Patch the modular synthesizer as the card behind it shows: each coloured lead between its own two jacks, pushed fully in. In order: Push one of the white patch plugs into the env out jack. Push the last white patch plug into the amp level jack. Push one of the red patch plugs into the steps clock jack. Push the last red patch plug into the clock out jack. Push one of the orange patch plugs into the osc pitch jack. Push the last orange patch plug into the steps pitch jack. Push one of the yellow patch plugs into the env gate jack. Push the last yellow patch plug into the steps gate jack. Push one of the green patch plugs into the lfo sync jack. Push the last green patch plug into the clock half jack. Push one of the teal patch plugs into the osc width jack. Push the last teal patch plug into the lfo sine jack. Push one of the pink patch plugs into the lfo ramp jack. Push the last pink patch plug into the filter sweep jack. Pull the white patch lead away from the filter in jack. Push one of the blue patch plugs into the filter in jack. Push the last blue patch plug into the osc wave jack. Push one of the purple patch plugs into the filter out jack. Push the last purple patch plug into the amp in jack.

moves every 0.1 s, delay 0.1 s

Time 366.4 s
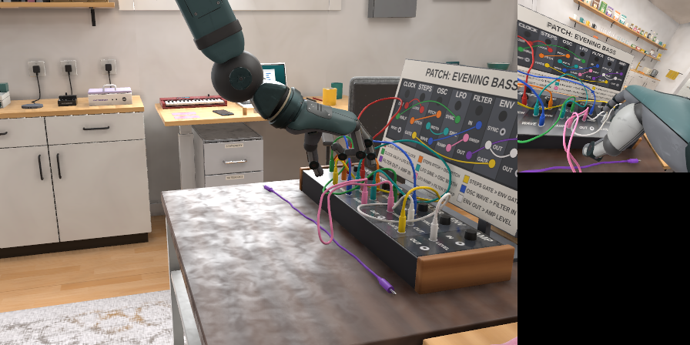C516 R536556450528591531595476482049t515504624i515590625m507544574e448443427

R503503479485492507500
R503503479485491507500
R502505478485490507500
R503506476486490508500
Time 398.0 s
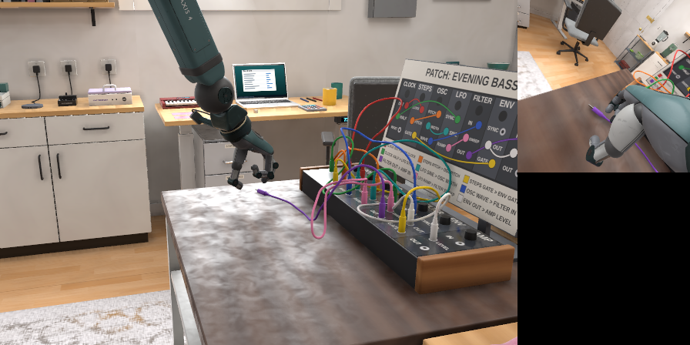C516 R497585513493600501582505557030t517515610i516577608m506543574e443458463

R504496500501501500500t501510498i502488500
R506498500501502500500t502511499i501495500
R506500501t501508500i500495500
R506501501501501499500i500498500
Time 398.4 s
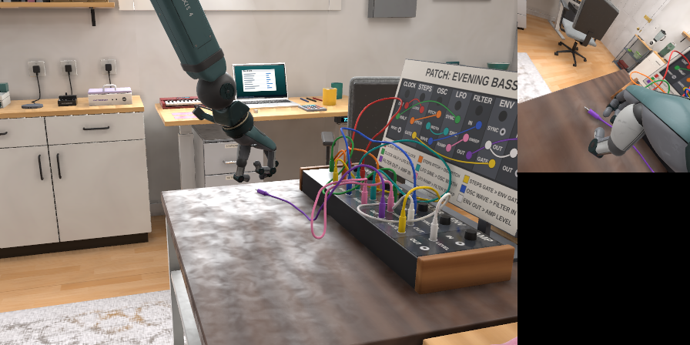C516 R498583513493600502583504556013t517527606i518566608m506543574e443457462

R507501500501501499500t499496500i500497499
R507501500501502499500t500500498i502492497m500500498
R507501500501502500500t500500499i500499500m500501500
R507501500501502499500t501507498i501494498m500500499
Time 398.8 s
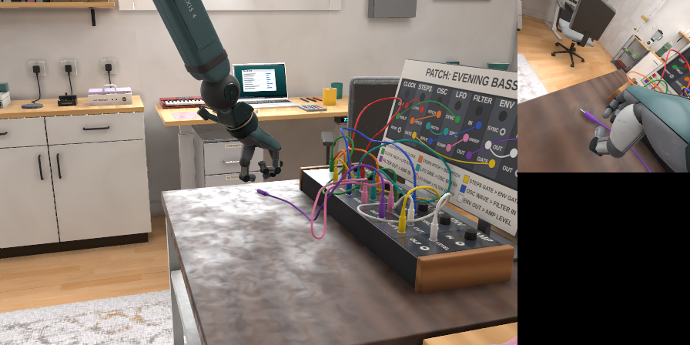C516 R501583513494600504584503554009t517528606i519560606m506543573e443458462

R507501500501502499500t500502501i499504502m500500501
R506501500501502499500m500500501
R506501501
R506501501501501499500
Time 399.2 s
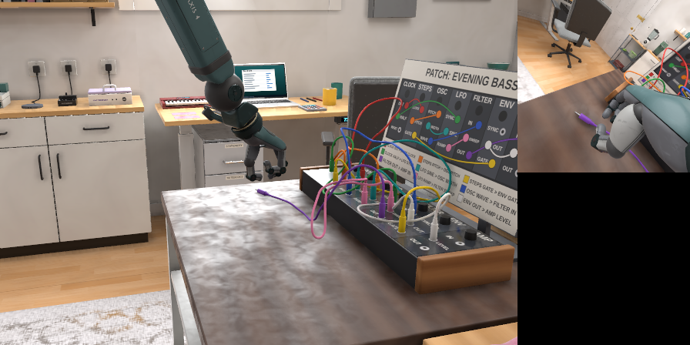C516 R504583514495600506585501552007t517531606i518563608m506544574e444459462

R505502501
R504502500501501500500
hold
hold
